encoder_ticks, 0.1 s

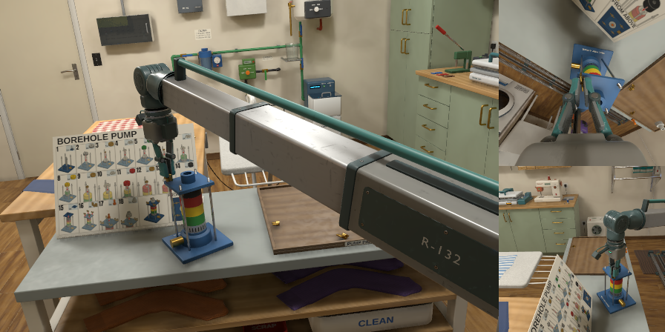R joints -33 99 238 238 0 -99 -7, 825 505 213, 0 0 -100, 64 -77 0, 6. Torso joints 663. Camera -205 356 581, 94 -5 -35, -9 -99 -8
1672,3175,238,238,2049,922,1973,6,663

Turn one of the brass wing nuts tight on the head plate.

1672,3175,239,239,2048,922,2405,8,663
